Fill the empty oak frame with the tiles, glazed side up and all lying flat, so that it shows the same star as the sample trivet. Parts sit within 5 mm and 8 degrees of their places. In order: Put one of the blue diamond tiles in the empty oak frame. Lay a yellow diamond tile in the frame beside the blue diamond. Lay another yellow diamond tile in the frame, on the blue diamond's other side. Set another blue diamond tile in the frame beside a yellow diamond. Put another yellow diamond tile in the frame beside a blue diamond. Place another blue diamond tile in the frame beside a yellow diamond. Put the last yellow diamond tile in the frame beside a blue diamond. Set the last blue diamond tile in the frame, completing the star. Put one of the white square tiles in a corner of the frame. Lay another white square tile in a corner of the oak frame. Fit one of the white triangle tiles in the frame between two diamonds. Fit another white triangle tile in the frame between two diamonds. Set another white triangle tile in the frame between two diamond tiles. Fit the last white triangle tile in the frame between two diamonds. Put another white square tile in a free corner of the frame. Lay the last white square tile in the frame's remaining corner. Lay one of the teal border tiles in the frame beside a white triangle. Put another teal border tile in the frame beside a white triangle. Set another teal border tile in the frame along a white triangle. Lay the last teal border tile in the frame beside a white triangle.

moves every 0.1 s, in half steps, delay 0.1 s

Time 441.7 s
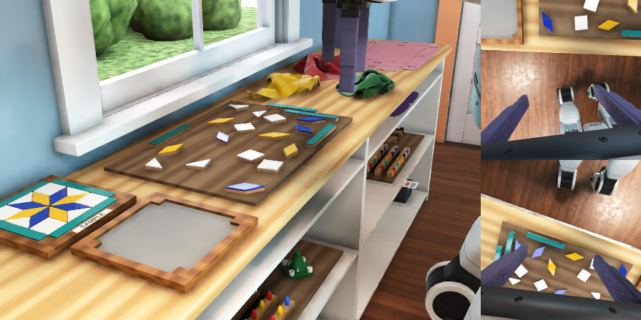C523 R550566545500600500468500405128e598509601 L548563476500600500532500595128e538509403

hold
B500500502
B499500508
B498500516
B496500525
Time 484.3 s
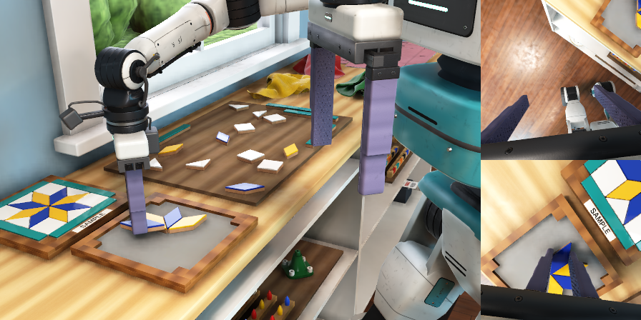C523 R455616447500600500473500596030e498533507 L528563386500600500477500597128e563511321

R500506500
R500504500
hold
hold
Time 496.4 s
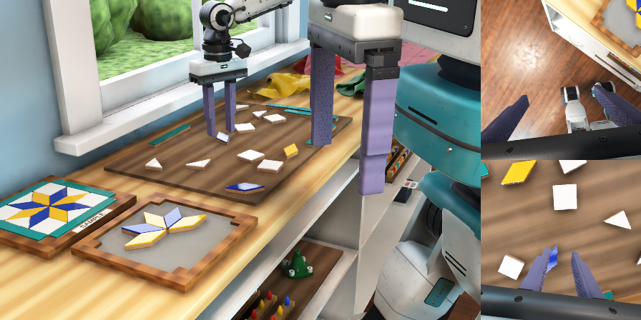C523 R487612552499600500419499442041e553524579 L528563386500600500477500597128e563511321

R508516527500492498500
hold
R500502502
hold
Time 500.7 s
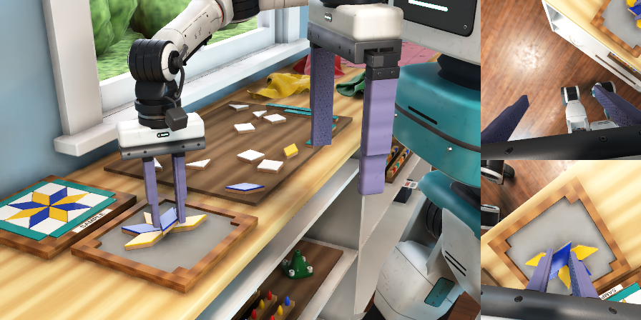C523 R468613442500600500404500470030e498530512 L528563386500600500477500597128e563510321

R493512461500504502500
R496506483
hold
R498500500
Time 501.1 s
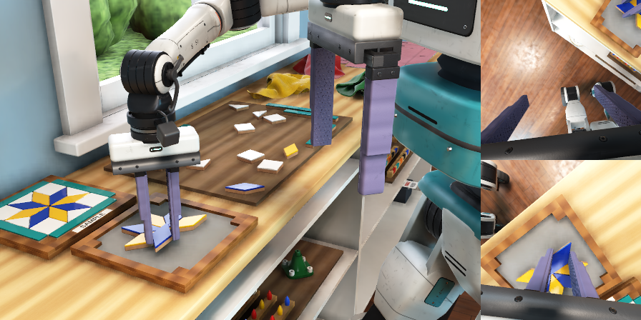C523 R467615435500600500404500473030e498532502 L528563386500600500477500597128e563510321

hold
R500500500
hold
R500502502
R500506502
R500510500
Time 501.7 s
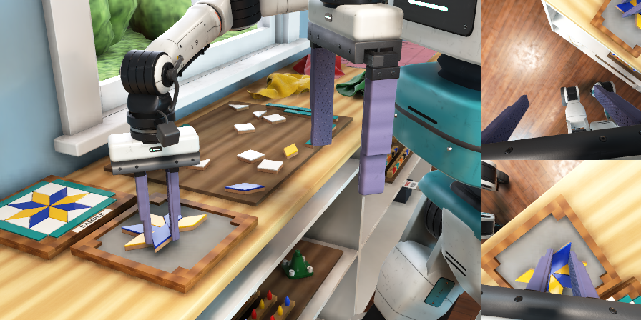C523 R467615435500600500404500473030e498532502 L528563386500600500477500597128e563511321

R500512500
R500512500
R498510501
R500508502
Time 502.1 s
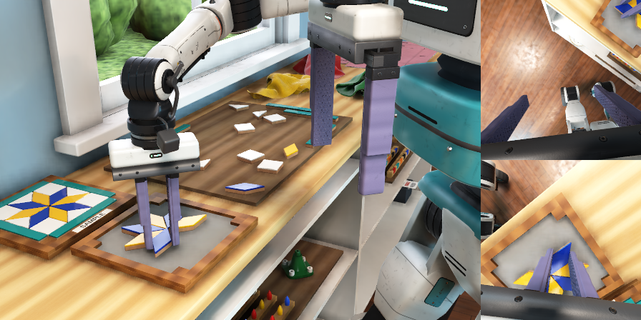C523 R467617435500600500404500473030e498533502 L528563386500600500477500597128e563511321

R500504500
R500502500
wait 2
R500500500500500500510
R500500500500500500506
hold
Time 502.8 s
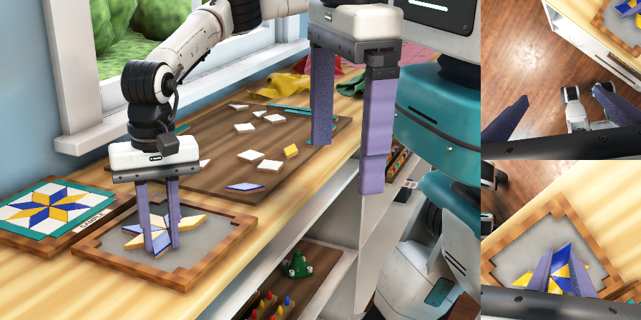C523 R466618435500600500404500473030e498534501 L528563386500600500477500597128e563511321

hold
R500498500
R500490500
R501480502500500500505
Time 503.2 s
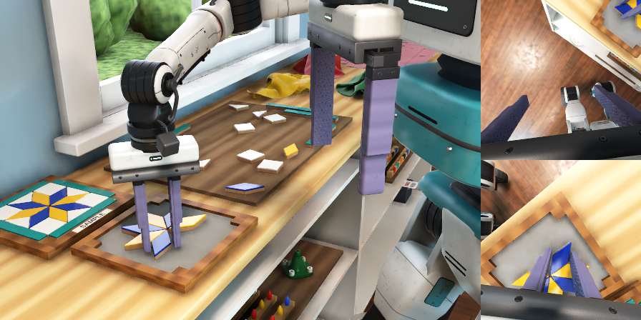C523 R466618435500600500404500473036e498534501 L528563386500600500477500597128e563511321

R510474517
R520472534500502498500
R532478553
R543488568500504500500
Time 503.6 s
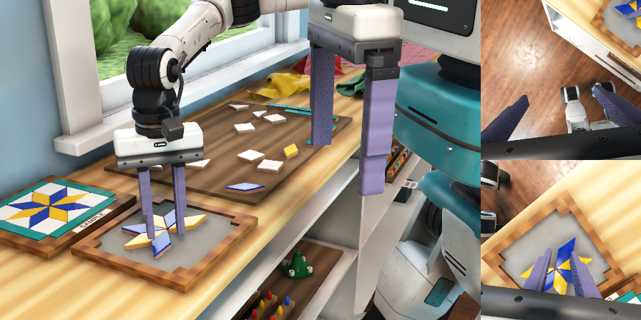C523 R469613439500600500404500473036e498531507 L528563386500600500477500597128e563511321

R548498580500504500500
R551500585500504498500
R553500585500506498500
R553500585e531490584
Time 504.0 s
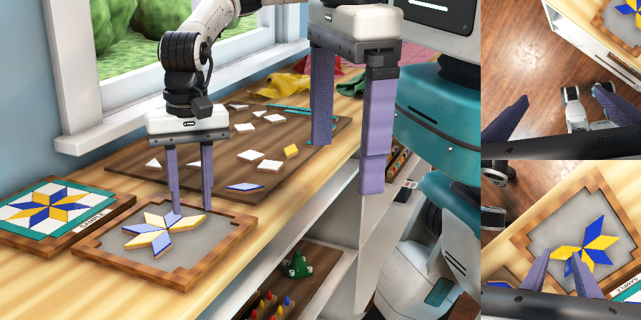C523 R479611455499600499403499476041e501529526 L528563386500600500477500597128e563511321

R552500587502504499500e537490583
R552500587502506499500e542492579
R553502585e550494580
R553502585500504498500e558492580
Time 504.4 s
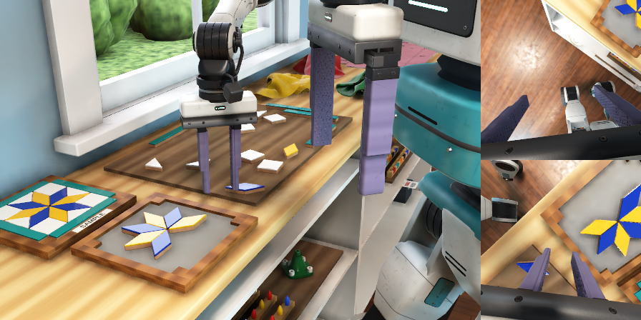C523 R490611474499600500402499480041e509527545 L528563386500600500477500597128e563511321

R553502585500504498500e566496576
R551500585500504498500
R553500585500506498500
R553500585
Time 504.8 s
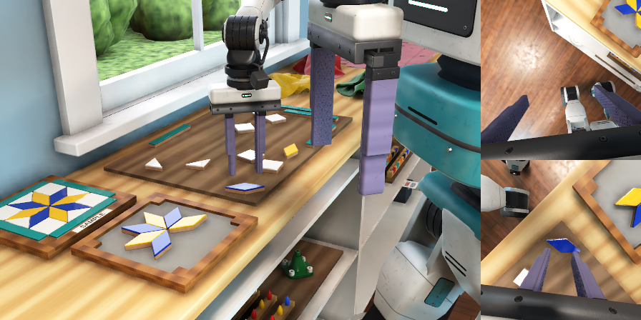C523 R502612493500600499401500483041e524526563 L528563386500600500477500597128e563511321

R553500585502504499500
R552500587502506499500
R552502587
R551502585500504500500
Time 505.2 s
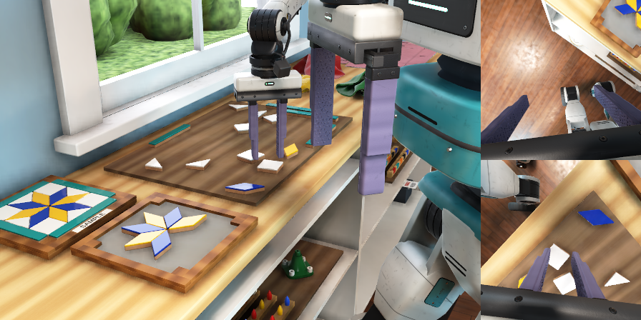C523 R514611512500600500401500487041e547525577 L528563386500600500477500597128e563511321

R547504576500504500500
R543508568502504499500
R531514551502504499500e567496504
R519516532e539502501
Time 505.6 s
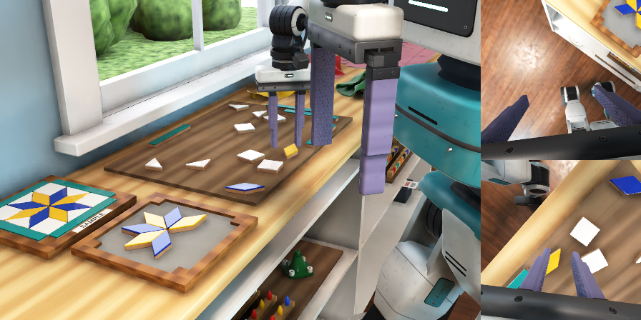C523 R524612529500600500401500490041e573523582 L528563386500600500477500597128e563511321

R509510515
hold
hold
hold
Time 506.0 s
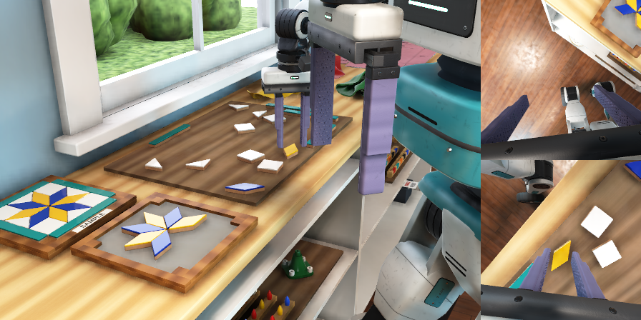C523 R527615533500600500400500491041e578523582 L528563386500600500477500597128e563511321

R498512500
R498522500
R500520502
R500512502
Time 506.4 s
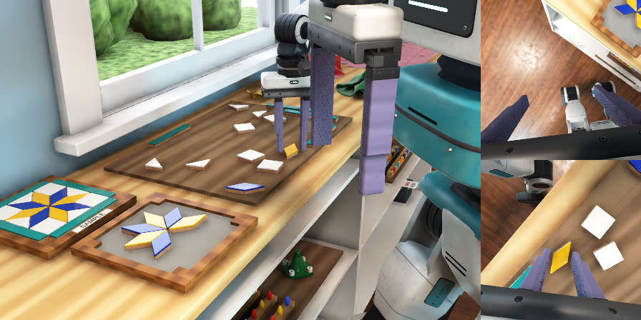C523 R526618533500600500400500490041e577523582 L528563386500600500477500597128e563511321

hold
hold
R500500498500500500484
hold
R500500500
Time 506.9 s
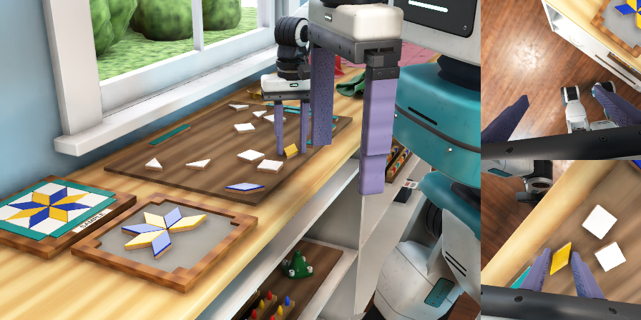C523 R527619533500600500400500491041e576523582 L528563386500600500477500597128e563511321

hold
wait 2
R500498500500500500494
R500486500
R499474498
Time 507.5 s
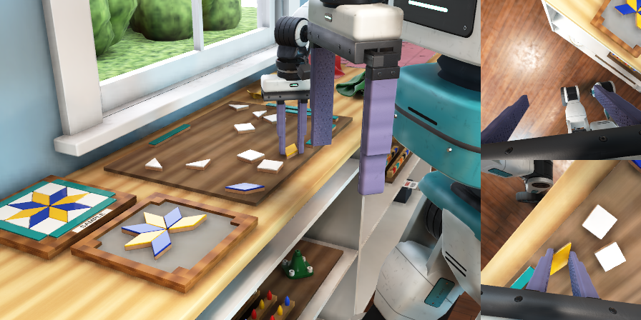C523 R527619533500600500400500491030e576523582 L528563386500600500477500597128e563511321

R492472482500496500500
R480476464500490500500
R467486442500482500500
R459494426500478500500
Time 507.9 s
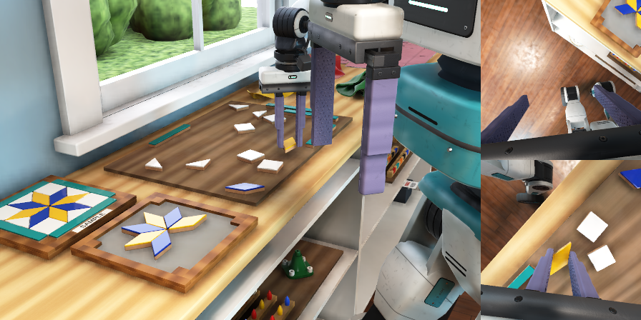C523 R524613530500600500401500487030e573523582 L528563386500600500477500597128e563511321

R453500414500476500500
R452500410498474500500
R451500407498472501500
R451500407500474502500e382500437
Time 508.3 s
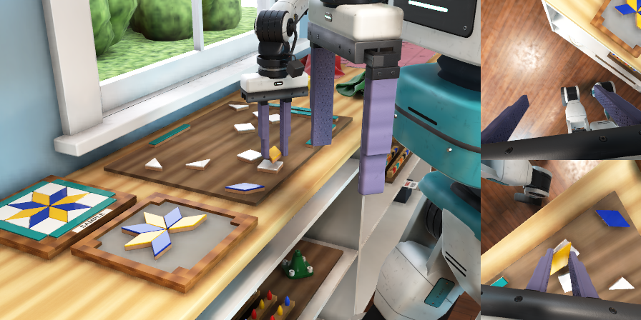C523 R515612512501600500405501469030e546526577 L528563386500600500477500597128e563511321

R451500407500474500500
R449498409498472500500
R451500407498472501500
R451500407500474502500
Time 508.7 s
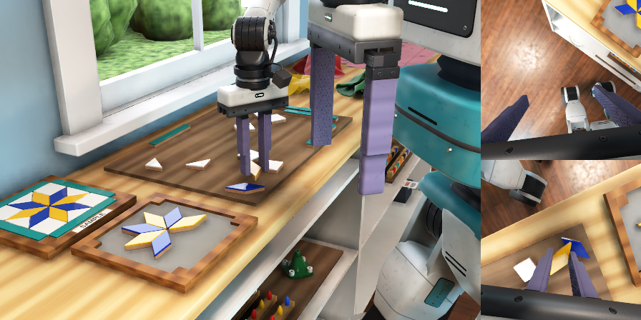C523 R504612491501600501413501450030e522526561 L528563386500600500477500597128e563511321

R451500407500474502500
R450500409498474501500
R450500409498474501500
R451500407500472500500
